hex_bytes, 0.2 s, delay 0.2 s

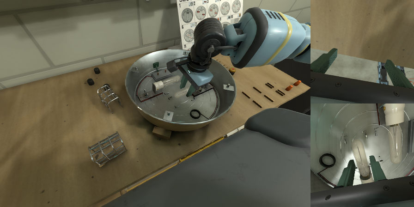R 120 355 350, -6 99 13, -46 -14 88, 34. L -465 264 -58, 1 100 0, 90 -1 44, 110. Base. Head -26 52. Camera 413, 0 78 62, 100 0 0

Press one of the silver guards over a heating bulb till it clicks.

9778A976D8398025EF666800800800800800800000800800800800800
